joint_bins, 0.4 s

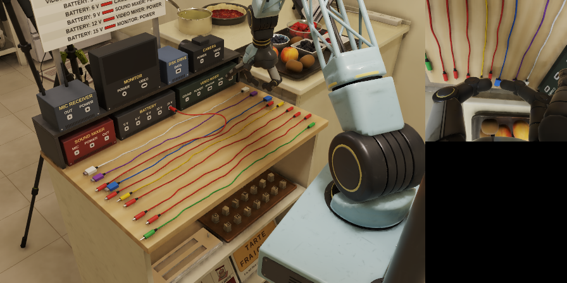R joints 35 41 -9 97 2 35 -41, 598 -507 104, 5 -16 -99, 100 -3 5, 14, tips 0 -20 158, 30 124 157, 0 18 160, -30 125 157. Torso joints 493. Camera -56 687 832, 48 -65 -59, -81 -59 0

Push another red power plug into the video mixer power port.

131 135 122 118 133 133 141 24 128 128 128 128 128 128 128 128 128 128 128 128 128
